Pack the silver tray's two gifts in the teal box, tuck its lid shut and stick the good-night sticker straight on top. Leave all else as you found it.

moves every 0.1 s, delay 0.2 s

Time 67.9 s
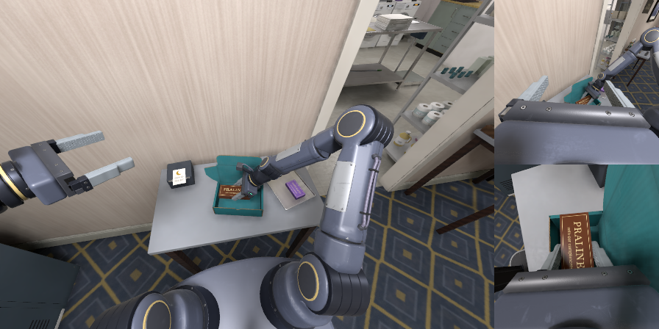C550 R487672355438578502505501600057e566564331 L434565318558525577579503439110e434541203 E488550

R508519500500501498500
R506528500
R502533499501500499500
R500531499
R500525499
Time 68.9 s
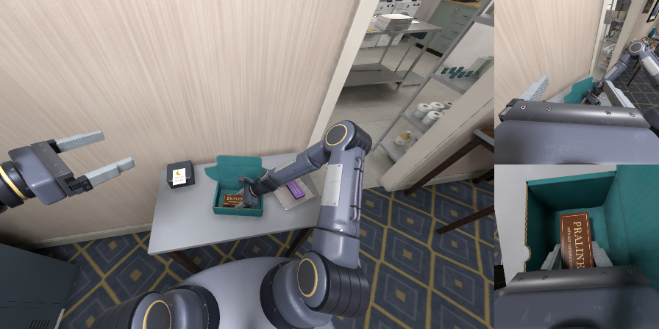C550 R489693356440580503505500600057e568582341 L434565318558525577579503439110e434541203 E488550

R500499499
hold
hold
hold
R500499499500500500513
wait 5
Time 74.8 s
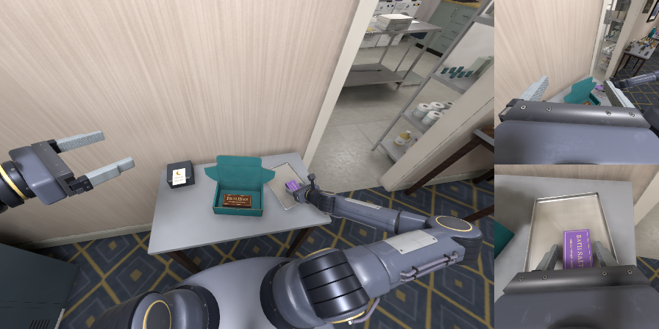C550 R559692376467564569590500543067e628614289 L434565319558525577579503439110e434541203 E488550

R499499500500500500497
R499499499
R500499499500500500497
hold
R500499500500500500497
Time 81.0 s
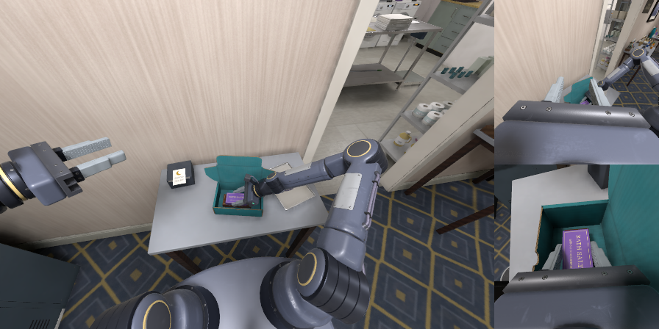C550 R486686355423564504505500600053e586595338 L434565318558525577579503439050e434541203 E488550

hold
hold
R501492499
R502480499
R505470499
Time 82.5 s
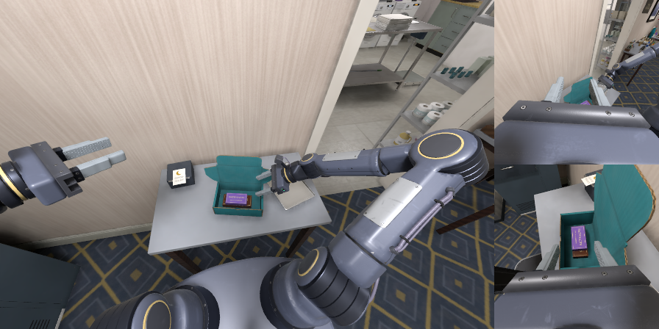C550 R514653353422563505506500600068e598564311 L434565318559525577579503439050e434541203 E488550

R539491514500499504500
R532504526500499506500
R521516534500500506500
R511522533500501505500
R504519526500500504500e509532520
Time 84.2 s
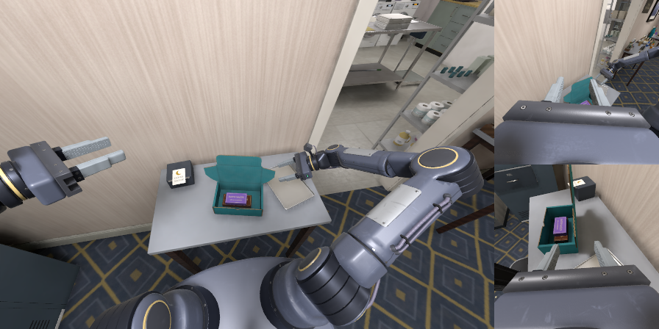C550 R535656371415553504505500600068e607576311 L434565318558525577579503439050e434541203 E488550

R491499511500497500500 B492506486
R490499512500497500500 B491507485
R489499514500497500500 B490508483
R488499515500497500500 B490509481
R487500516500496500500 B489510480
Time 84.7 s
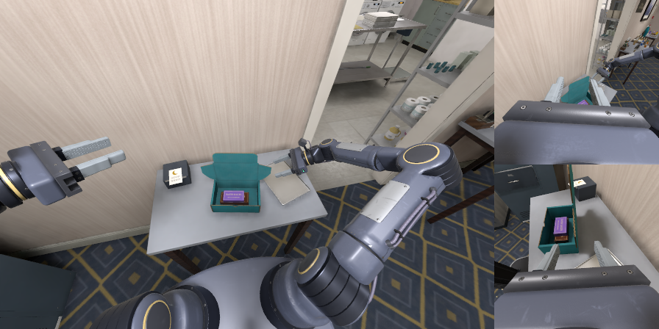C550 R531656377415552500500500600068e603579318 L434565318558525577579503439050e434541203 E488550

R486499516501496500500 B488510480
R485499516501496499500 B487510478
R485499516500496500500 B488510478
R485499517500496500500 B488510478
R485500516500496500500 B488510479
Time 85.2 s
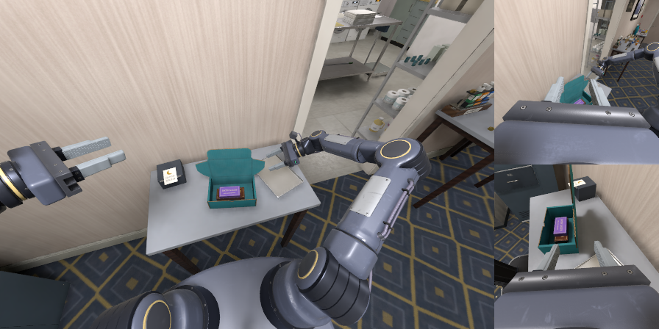C550 R524656386415553493492500600068e597584327 L434565318558525577579503439050e434541203 E488550

R486499514500496500500 B489509480
R486499513500497500500 B489509481
R488499512501497500500 B490508483
R489499510501497500500 B491507485
R490500509500497500500 B493506487
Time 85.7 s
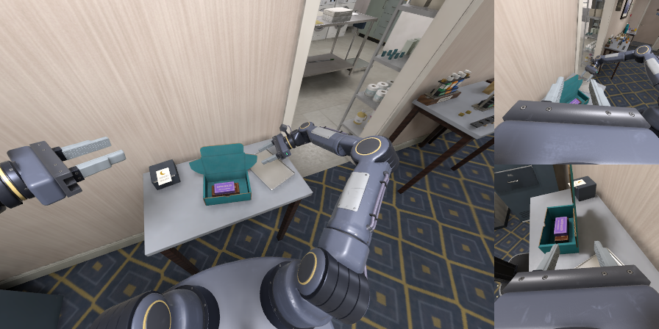C550 R516656395416552487485501599068e587590336 L434565318558525577579503439050e434541203 E488550

R492499507 B494505489
R493499506500499500500 B495505491
R495499503500499500500 B496503493
R496499501 B498502496
hold
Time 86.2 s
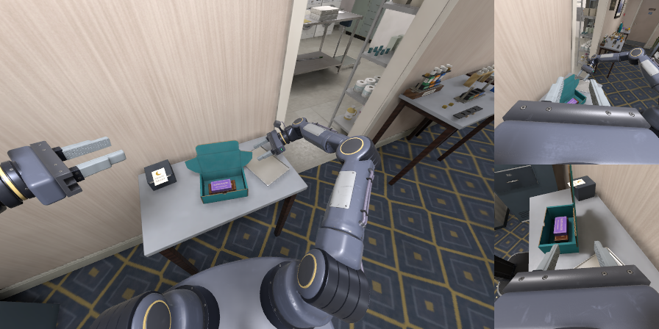C550 R511656400417553483480500598068e580595341 L434565318558525577579503439050e434541203 E488550

hold
hold
R501499499
hold
hold
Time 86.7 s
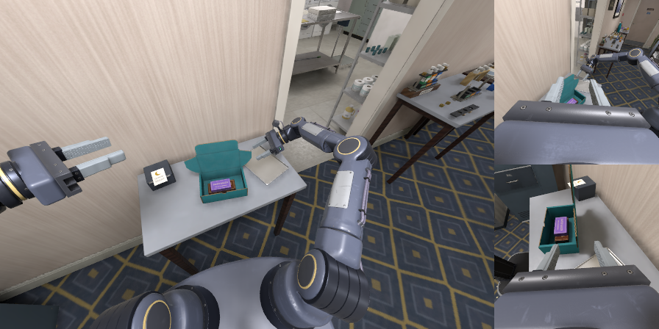C550 R510656401417553483480500598068e580595341 L434565318558525577579503439050e434541203 E488550

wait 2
L500500501500500501500
L499502504499501502500
L498504507498502503500
L498505511497503504500
L498507514497504505500
L498509517496504506500e493490526
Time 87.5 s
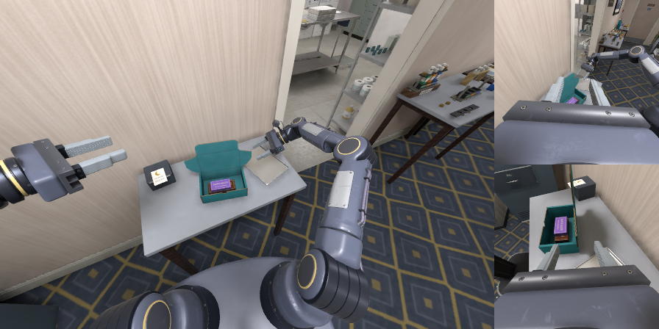C550 R510656401417553483480500598068e580595341 L434566320559528576578504438050e433540205 E488550

L497512520496505507500e492490531
L497514522496506507500e488491534
L497516524495507507500e486493537
L497518526495508508500
L496522529495509508500
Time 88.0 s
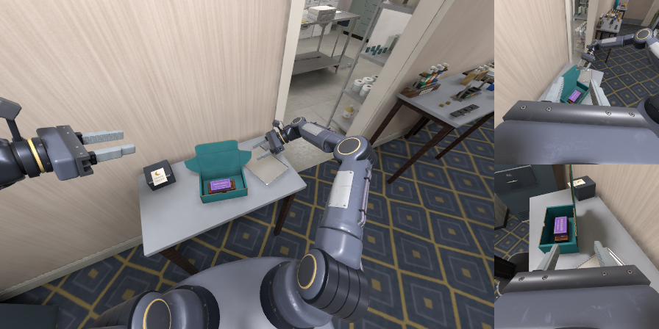C550 R510656401417553483480500598068e580595341 L432572331562540567571508430050e427535220 E488550

L497525529496509507500
L497528530496509506500
L497530530496510505500e479509549
L497532530496510504500e476514549
L496535530497510503500e476519549
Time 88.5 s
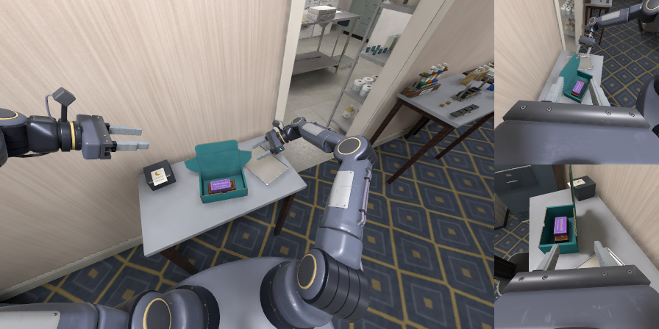C550 R510656400417553483480500598068e580595341 L430585347566555552557509418050e418535244 E488550

L498536528497510502500e478523547
L498539527497509501500e479528546
L498541526498509500500e479532544
L498541524499508500500e480534540
L498541521500507499500e481537536
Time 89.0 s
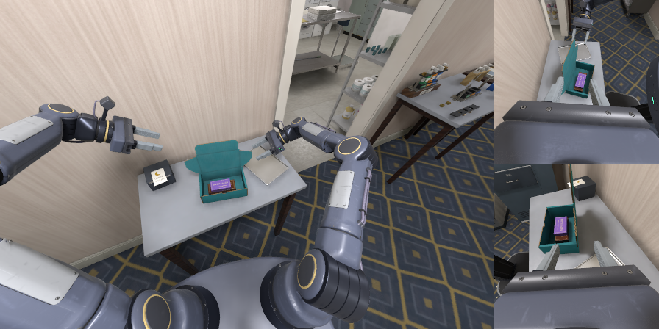C550 R510656400417553483480500598068e580595341 L429605364571561534539505408050e405546270 E488550

L498540518500506498500e484538532
L498540516499505498500e486539530
L498540515499504497500e487540527
L498537512500503497500e489538522
L499535509500503497500e491537518
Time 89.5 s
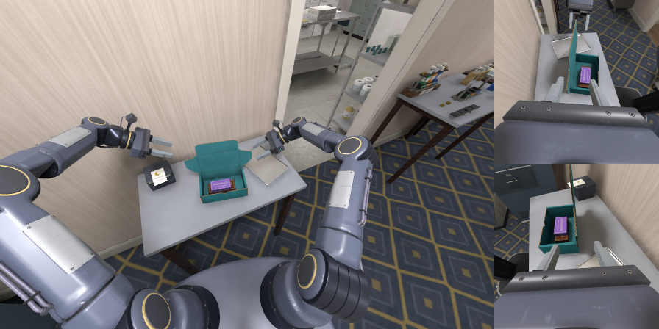C550 R510655400417553483480500598068e580595340 L427628376577560523526503404050e396566289 E488550

L499531507500502497500e493534515
L499528506500501498500e494531512
L499525504500501498500e496528510
L499521502500501498500e497524508
L500516501500500498500
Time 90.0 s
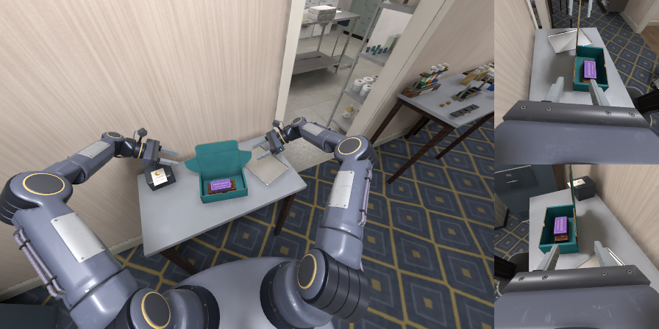C550 R511656400417553483480500598068e580595340 L427647381581555518522501402050e391585298 E488550

L500511501
L500506500
L500502499
hold
hold
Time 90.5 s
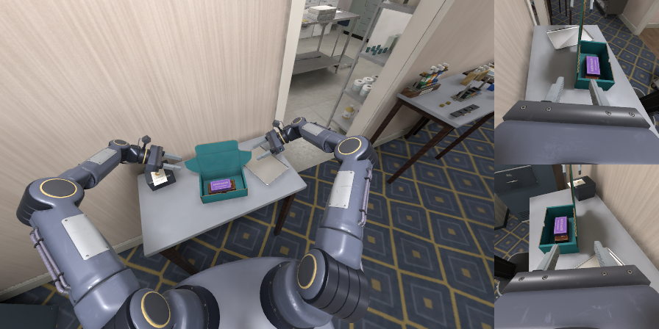C550 R511656400417553483480500598068e580595340 L426655382583553518521500402050e390593300 E488550

R493504498500500500460 L507504501500500500476
R485508496500500500460 L515508502
R480511495500499500460 L519511503
R480511496501499500466 L520511502
R481511496 L519511502
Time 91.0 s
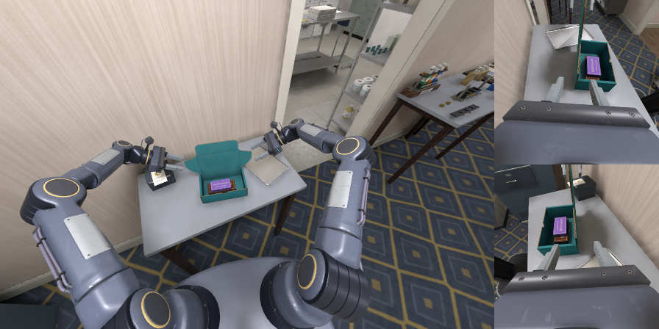C550 R507658400417553483480501598060e579596341 L429658383583553518521500402050e390594301 E488550

R485508496 L515509502
R491504497 L509505501
hold
hold
hold
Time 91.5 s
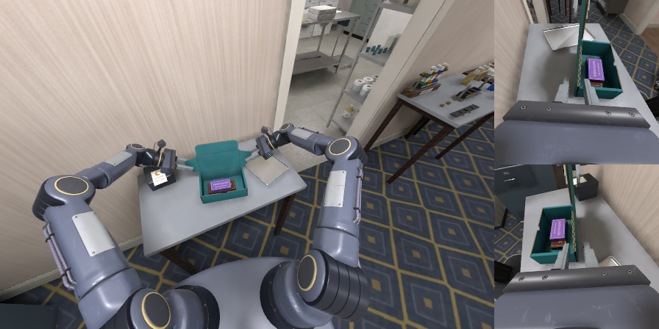C550 R499663398417553482479500598026e575598343 L438663385583553518521500402026e392596304 E488550

hold
hold
R500500499500500499474 L500499499500501500474
hold
hold
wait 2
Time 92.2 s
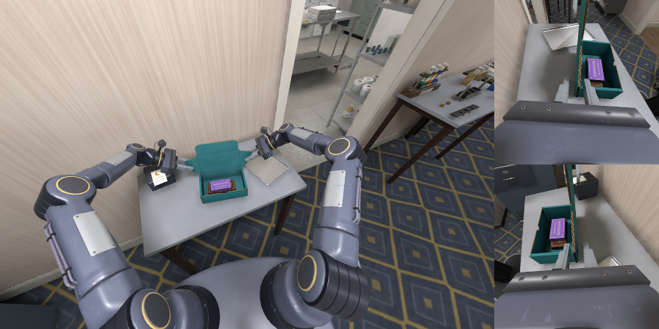C550 R499663398417553482479500598016e575598343 L437663385583553517520500402026e393596305 E488550

hold
hold
hold
R501499498500502500500 L501499498501498500500
R501499498500505500500 L501499498501494500500
R501499496500509500500 L501499497501490500500
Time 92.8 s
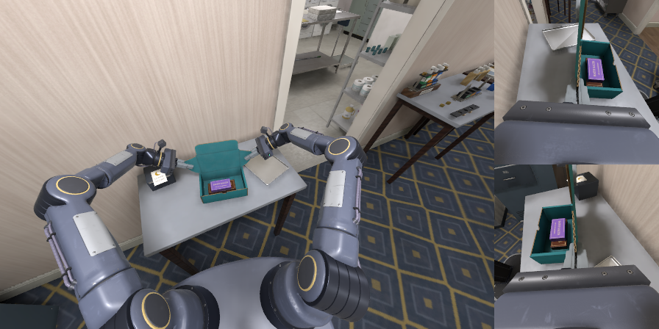C550 R499663398417553482479500598002e575598343 L437663385583553517520500402002e393596305 E488550

R501499495500514500500 L501499495500486499500
R501499494500518500500 L502499494500483499500
R500499494500518500500 L502499494500482499500e487489480
R500499495500519500500 L502499495500481499500e488490480
R499499495500518500500 L503499495500482499500e490493483
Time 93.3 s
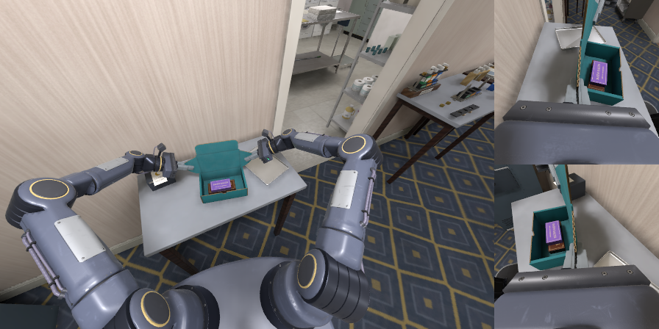C550 R499663397415553500499500600002e583591338 L438663384577553535541501409002e388589297 E488550

R499499495500519500500 L503499496500481500500e490496484
R499499495500519500500 L503499496500482499500
R498499495500518500500 L503499496500482499500
R498500495500518500500 L504499497500482500500
R498500496500518500500 L504500497500482500500
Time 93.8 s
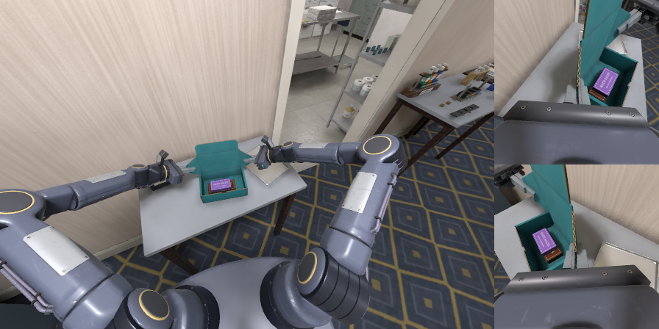C550 R498663394421553529535500594002e591586332 L439663381561553560570500429002e382585287 E488550

R497500496500517500500 L504500497500482499500
R496500496500518500500 L504500497500482499500
R496499496500518500500e502522505 L505499497500483500500
R497499496500518500500e498520507 L505499498500482500500
R497500497501518500500e493519510 L505500499501482500500
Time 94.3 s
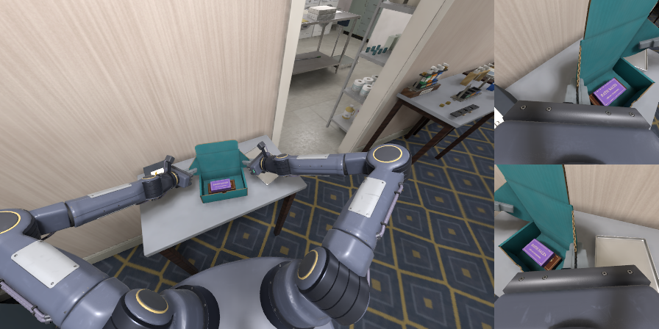C550 R497663392436554555565500576002e597594330 L441663380536553577590500457002e375597281 E488550

R496500498501518500500 L504500499501482500500
R496499498500517500500 L504499499500483500500
R496499498500517500500 L504499499500483499500
R496500498500518500500 L504500500500483500500
R496501498501517500500 L505500499501483500500
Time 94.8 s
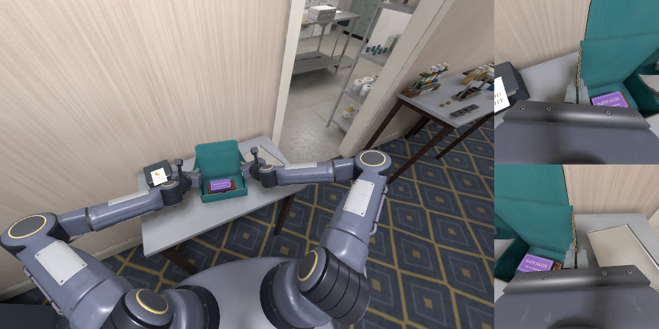C550 R495662390459553574587500549002e592604336 L444662379507553585600500491002e376612288 E488550

R497501497503515501500 L504500498503485500500
R499502495507510501500 L503502496507490501500
R500503493512506502500 L502503494512494502500
R501505492516502503500 L502505492516497503500
R502506491518501503500 L502506491518499503500
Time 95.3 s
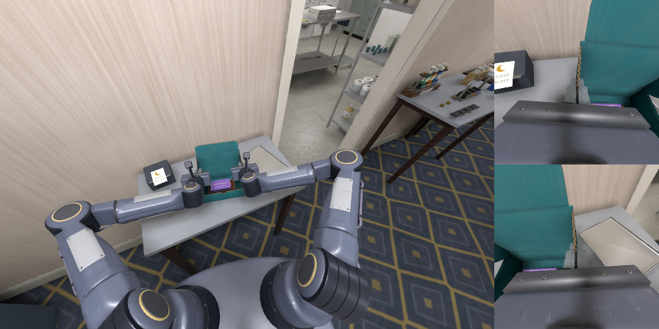C550 R494663389481549585598500522002e580612343 L446663379483548586598500520002e385620299 E488550

R502507491517500503500 L502507491517500503500
R502508491517500503500 L501507491517500503500
R502508492517500503500 L501508491517500504500
R502509493517500504500 L502508492518499504500
R502508494515500503500 L502507494515499503500
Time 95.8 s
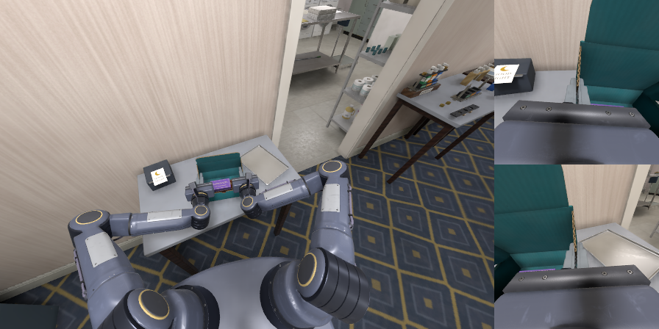C550 R494667385480517596598500520002e576626343 L447667375479517596598499522002e387634299 E488550

R502506495511501502500 L501505496511500502500
R501504496506501501500 L501503497507500501500
R501502498502500501500
L500499499500500500500
L500499499
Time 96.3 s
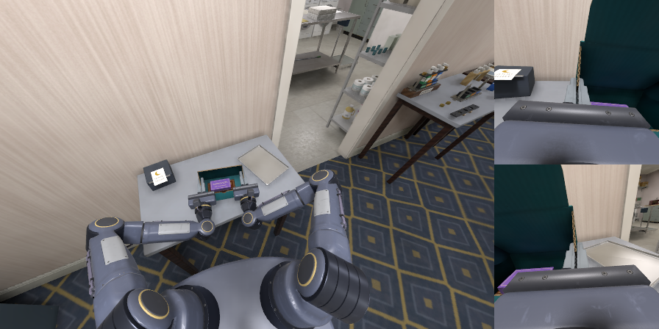C550 R495670382480491598598500520002e573637342 L448670372478491597598499522002e391643298 E488550

hold
L500499499500500500536
hold
hold
R500500499
hold
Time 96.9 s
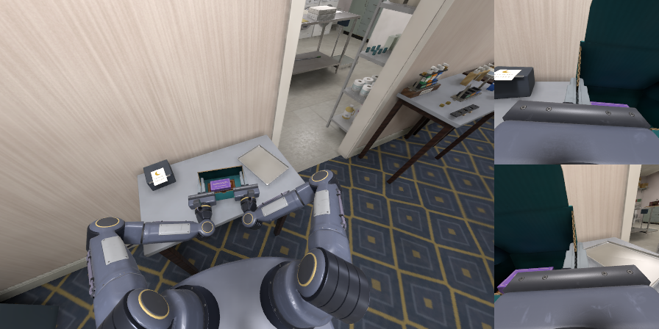C550 R495670382480491597598501520002e573637342 L448670372478490597598499522006e391643298 E488550

hold
L502500492
L505502479499500500500
L508500469498500501500
L510496466496502504500
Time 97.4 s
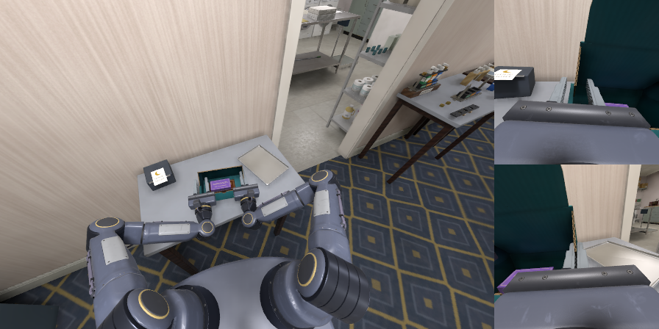C550 R495670382480491598598501520002e572637342 L448670371478491597598499522038e391644298 E488550

L511491471493504508500e496488502
L510486483491506511500e495476507
L510482490489507513500
L509482494489507513500
L508482495489507512500
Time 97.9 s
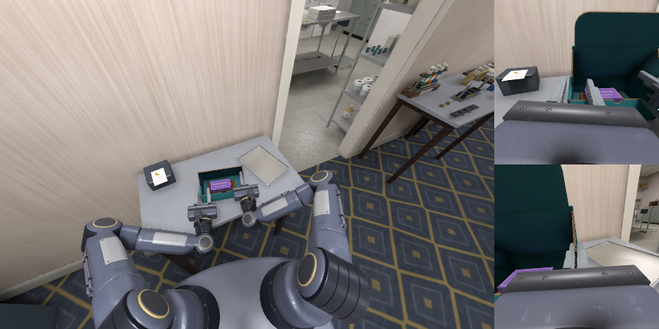C550 R495670382480491598598501520002e572637342 L453667356484499599598511516038e389640298 E488550

L508482495489507512500
L508482494489507513500
L508482495489507513500
L508483496489508513500
L508483496489508513500
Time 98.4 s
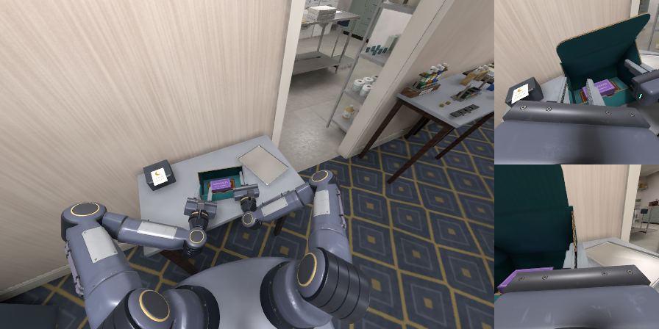C550 R495670382480491598598501520002e572637342 L458658354496518598593536497038e387621301 E488550

L507484497489507512500
L508484499489507512500
L508484501489507513500
L507486502488507513500
L507486504488507513500
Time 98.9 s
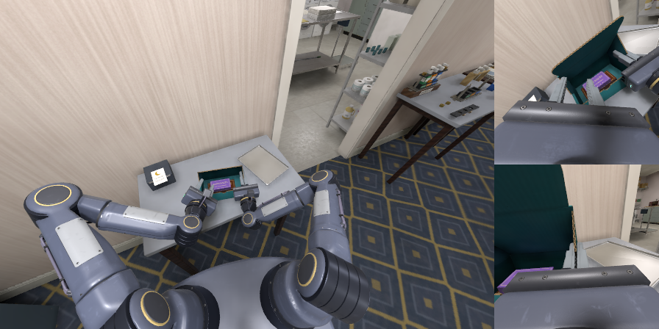C550 R495670382480491598598501520002e572637342 L462649352502539592580555475038e388596301 E488550

L508486505489507513500
L508487507489507512500
L508488508488507512500
L508488510488507513500
L508489511489507513500
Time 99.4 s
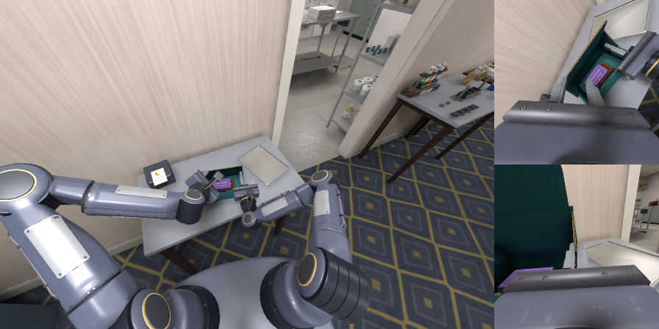C550 R495670382480491598598501520002e572637342 L466641356502558581560564452038e395573296 E488550

L507490512489507512500e514490504
L507488513489507513500e514494507
L508488513489508513500
L508489513488508513500
L505495514490506511500
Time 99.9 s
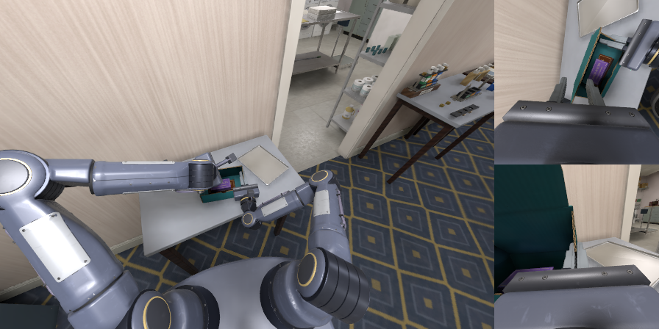C550 R495670382480491598598501520002e572637342 L470635363496574567537563432038e405563296 E488550

L502504516493505508500
L500513515496503505500
L500518510
L500520501500500501500
L501518491
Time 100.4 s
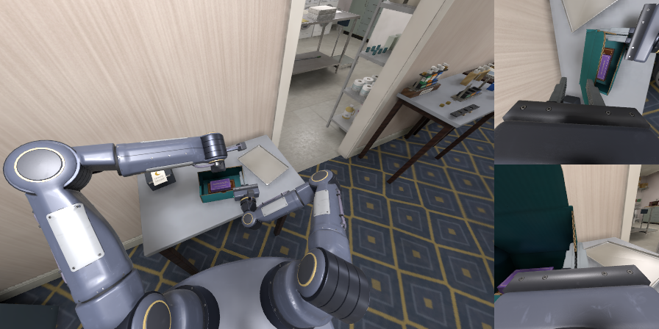C550 R495670382480491598598501520002e572637342 L472635371489583554518556419038e412566303 E488550

L502519488
L501521491e499511507
L500524496e499514509
L499525501e500515510
L498522505
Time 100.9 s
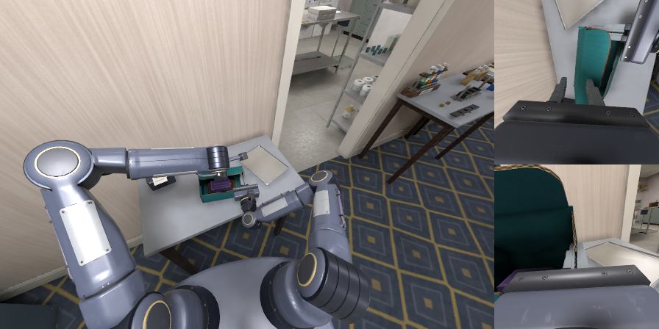C550 R495670382480490597598500520002e572637342 L473645369488583554518556419038e413569307 E488550

L498518508
L498514508
L498512508
R501500499499500500500 L498510506
hold
